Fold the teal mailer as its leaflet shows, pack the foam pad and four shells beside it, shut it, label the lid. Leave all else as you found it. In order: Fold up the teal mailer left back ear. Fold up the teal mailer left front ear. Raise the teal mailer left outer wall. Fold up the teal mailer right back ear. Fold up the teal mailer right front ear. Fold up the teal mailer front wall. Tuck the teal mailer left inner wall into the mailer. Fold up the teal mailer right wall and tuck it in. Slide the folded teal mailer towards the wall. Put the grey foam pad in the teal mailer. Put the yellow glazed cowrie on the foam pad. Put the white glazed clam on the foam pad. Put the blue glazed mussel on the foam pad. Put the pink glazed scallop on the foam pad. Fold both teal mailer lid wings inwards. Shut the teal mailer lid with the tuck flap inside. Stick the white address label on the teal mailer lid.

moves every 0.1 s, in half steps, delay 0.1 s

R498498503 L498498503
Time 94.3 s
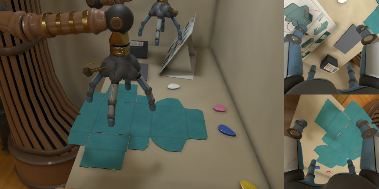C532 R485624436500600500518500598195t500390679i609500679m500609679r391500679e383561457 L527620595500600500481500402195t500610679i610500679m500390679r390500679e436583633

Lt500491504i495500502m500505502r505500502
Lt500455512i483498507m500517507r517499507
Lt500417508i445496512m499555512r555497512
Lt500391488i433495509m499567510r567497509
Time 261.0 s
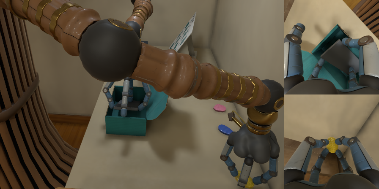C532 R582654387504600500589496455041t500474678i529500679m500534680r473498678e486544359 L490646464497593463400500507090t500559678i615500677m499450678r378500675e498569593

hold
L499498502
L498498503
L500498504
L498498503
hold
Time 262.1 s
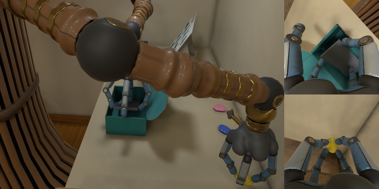C532 R580651388504600500589496454041t500474678i529500679m500534680r473498678e485543357 L490646464497593463400499507090t500559678i615500677m500449678r378500675e498569593

R416422524501506498500t500508496i486500493m500485493r511502494e452444441 Lt500502500m500499500
R401422529501506498500t500509496i485500493m500483493r513502494e445448441 L498498503t500501500m500498500
R398428534502508497500i484500492m500483492r513502493e447452449 Lt500502500m500498500
R395436539501508498500e446454454 Lt500508500i513500493m500487500r490500494
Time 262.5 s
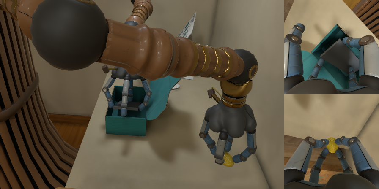C532 R562635393508600499586493450041t500474678i529500679m500534680r473498678e474531344 L489646464497593463400500507096t500562679i615500677m500446679r378500675e498568593

R394438541503508499500t500509495e449456460 Lt500516500i519500490m500479500r487500491
R392442547503508499500e454464468 Lt500519500i523500485m500477500r487500491
R394444553501510498500e460470473 L497490501t500511500m500485500r489500492
R396454561501510498500e473474483 L491456499500498500500t500506500i511500491m500491500r488500491e501490498
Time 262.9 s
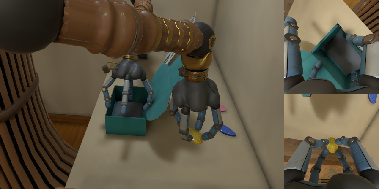C532 R539622402511599500583491444041t500474678i529500679m500534680r473498678e461521334 L490646464497593463400500507133t500579679i636500666m500427679r365500667e498569594

R396462568503510499500e485480491 L487420502499500497500t500499500i511500491m500497500e520464502
R400470577501510498500e498492499 L488418535502518492500t500497500r495500495e524430526
R408476587502510497500e515504509 L490434571504540486500i505500496e509412555
R415490598502510497500e539518521 L488460598505550484500i502500498m500501500r497500497e490414578
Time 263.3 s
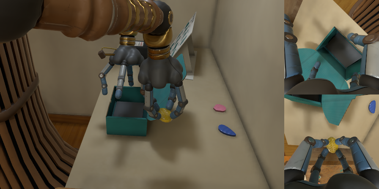C532 R517615417514599500577489438041t500474678i529500679m500534680r473498678e456516331 L488631469498593464401504516138t500579679i645500659m500422679r357500660e501561596

R423502605502510497500e562532537 L485482610505552484500r497500497e475418588
R432514609501510498500e579546555 L487494614504550486500r497500497e462422589
R443526610501510498500e590558571 L486498616504548486500r497500497e453424586
R453540612502508497500e595570586 L485502615506548487500r497500497e448422583
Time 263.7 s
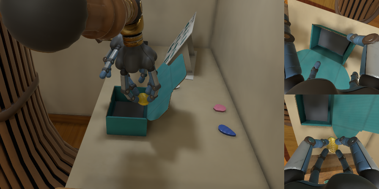C532 R502616440517599500572487432041t500474678i529500679m500534680r473498678e468522339 L485627492497594467416515552136t500578679i646500658m500422679r360500662e495543614

R462548610502508497500e591578597 L483504613507548485500r497500497e442420577
R471562602500508496500e577584600 L486506613507546485500r497500497e441422570
R480574588500506493500e559586596 L486510613507546485500r497500497e437418562
R485582556501504482500e530580570 L484514612505550484500r496500497e439416554
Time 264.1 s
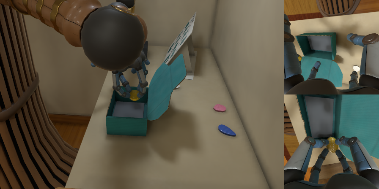C532 R495629463520598499567485427041t500474678i529500679m500534680r473498678e487539359 L482629517497596472442521579136t500578679i646500658m500422679r362500664e482526632

R491586523500502472500 L485516603505550484500
R496582502500500472500e476590513 L487520576506540487500
R498572496501498479500e449604492 L492522549505530491500r495500496
R499564495e433602483 L497514521505516496500r495500496
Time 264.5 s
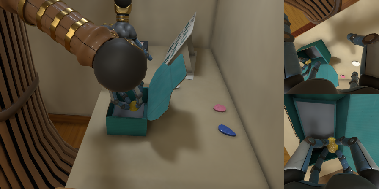C532 R494647469536593498562474426040t500474678i529501679m500534679r473497678e490558371 L479633537499597475474524594136t500578679i646500658m500422679r359500662e469511643

R499558495e433586483 L500504504503504499500r496500496
R500546496e451558489
R499532497e465540493 L497498498500500500500r497500497
R498514499e477524495 L497498498r497500497
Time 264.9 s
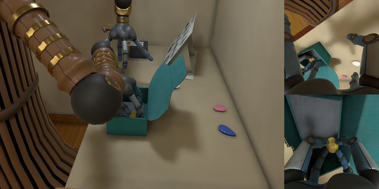C532 R494659468539592498562473426041t500474678i529501679m500534679r473497678e477576368 L479634539499597476479523595136t500578679i646500658m500422679r358500661e468510643

Rt500508497i487499494m500485494r511503495e489508498
Rt500506497i489499495m500487495r509503496
hold
Lr497500497
hold
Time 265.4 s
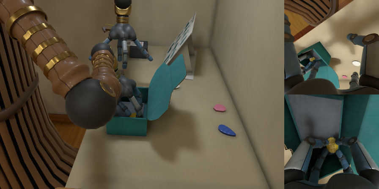C532 R494660468539592498562473426041t500474678i529501679m500534680r473498678e474579367 L479634539499597476479523595136t500578679i646500658m500422679r358500661e468510643

R498500496
L498500496r497500497
hold
L498498496r497500497
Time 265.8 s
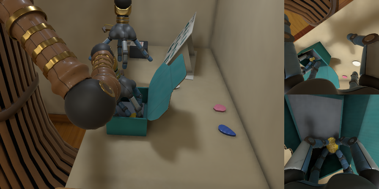C532 R494660468539592498562473426041t500474678i529501679m500534680r473498678e474579367 L479634539499597476479523595136t500578679i646500658m500422679r360500663e468510643

R498498499 Lr497500497
Lr497500497
Lt500502500i498500501m500498500r498500498
Lt500509502i490500508m500490502r505500503
Lt500519502i478500515m500479502r515500509
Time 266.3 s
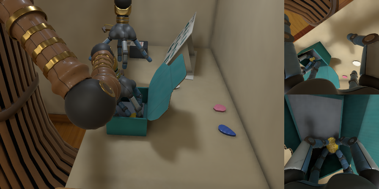C532 R494660468539592498562473426041t500474678i529501679m500534680r473498678e474579367 L479634539499597476479523595138t500579679i644500659m500422679r364500666e469510643

Lt500524501i470500518m500473500r522500511
Lt500523498i473500514m500478498r518500507
Lt500513498i483500508r511500503
Lt500507499r504500500
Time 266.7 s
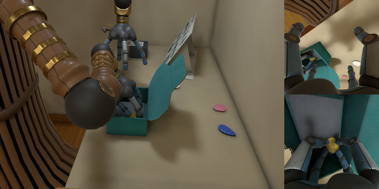C532 R494660468539592498562473426041t500474678i529501679m500534680r473498678e474579367 L479634539499597476479523595193t500606680i614500677m500393680r388500679e469510643

hold
Lt500501500
Rt500503498i492499496m500490495r506502497 L504494500502494501500t500490500i494500500m500506500r506500500
Rt500491501i505499499m500502498r493502500 L516484500503486502500t500487500i489500500m500511500r511500500
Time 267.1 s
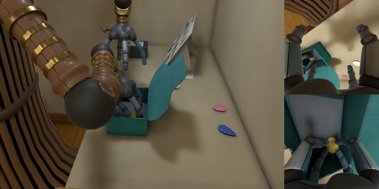C532 R494660468539592498562473426041t500474678i529501679m500534680r473498678e474579367 L479634539499597476478523595195t500610679i610500679m500391679r391500679e469510643

Rt500480501i520499500m500515499r478503501 L527480502506480501500i489500500m500512500r512500500
Rt500476501i525500500m500521500r474502501 L534484506508476502500t500493500i489500500m500511500r511500500
R499490497t500481500 L539486509508476502500t500495500i489500500m500511500r511500500
R501474498t500490500r489500500 L540484510506476501500t500495500i489500500m500511500r511500500
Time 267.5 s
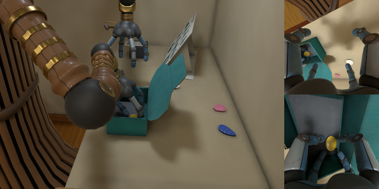C532 R494660468539592498562473426075t500453679i547500679m500548678r453500679e474579367 L486631540500598480463518591171t500596679i596500679m500405679r405500679e470508642

R503452499e513482498 L540482510506478501500t500494500i489500500m500511500r511500500
R503430499e518474497 L542480511506478501500t500493500i489500500m500511500r512500500
R503416499499498509500e507484492 L541480509506480501500t500492500i489500500m500511500r512500500
R503406499501498526500 L538482507506482501500t500492500i489500500m500511500r512500500
